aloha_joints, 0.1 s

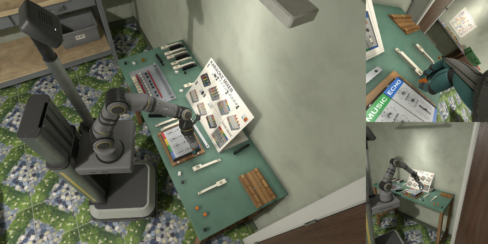R joints -15 20 -7 107 -44 54 106, 492 -33 89, 0 0 -100, 35 -94 0, 7, tips 12 28 104, 20 48 106, 5 48 105. Torso joints 502. Base. Camera 401 -559 1247, 3 51 -86, 100 -5 1
[-0.261, 0.349, -0.114, 1.875, -0.769, 0.938, 1.848, 0.09, 0.012, 0.028, 0.104, 0.020, 0.048, 0.106, 0.005, 0.048, 0.105, 0.502, 0.000, 0.000, 0.000]

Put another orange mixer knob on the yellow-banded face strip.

[-0.386, 0.329, -0.053, 1.902, -0.760, 1.030, 1.972, 0.00, 0.014, 0.040, 0.100, 0.019, 0.041, 0.103, 0.005, 0.042, 0.103, 0.502, 0.000, 0.000, 0.000]
